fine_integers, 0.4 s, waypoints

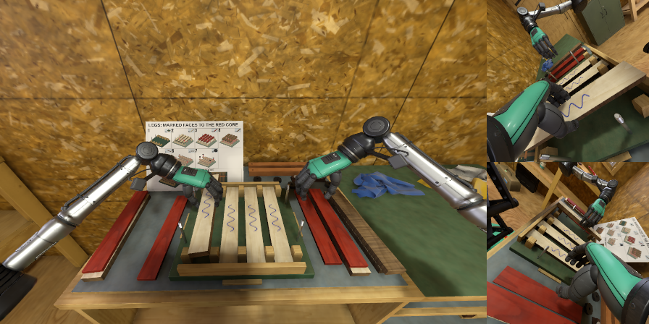R 491 -212 540, 1 2 -100, -3 100 2, 55, tips 15 12 124, 21 82 126, 4 82 126, -13 82 122, -28 84 110. L 500 113 497, 0 -21 -98, -1 98 -21, 41, tips 16 -19 124, 21 -75 125, 4 -75 125, -12 -75 121, -28 -70 109. Base. Head 0 26. Camera 135 0 871, 85 0 -52, 0 -100 0
49079,-21167,53995,-421,31358,343,5525,1491,1159,12434,2093,8164,12574,378,8204,12583,-1273,8208,12192,-2765,8389,10971,50038,11315,49691,-204,31209,-3301,4149,1622,-1886,12415,2138,-7535,12532,370,-7536,12524,-1234,-7526,12149,-2787,-7035,10919,0,0,0,1,4516

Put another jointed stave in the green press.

49596,-29331,54148,-283,31430,154,5492,1491,1187,12433,2095,8197,12573,378,8276,12580,-1275,8190,12190,-2759,8405,10968,50027,11345,49767,-199,31202,-3292,2784,1846,-6086,10776,2070,-5071,11877,414,-6149,12125,-1192,-6996,12054,-2780,-7021,10918,-5,-1,-1,4,4516
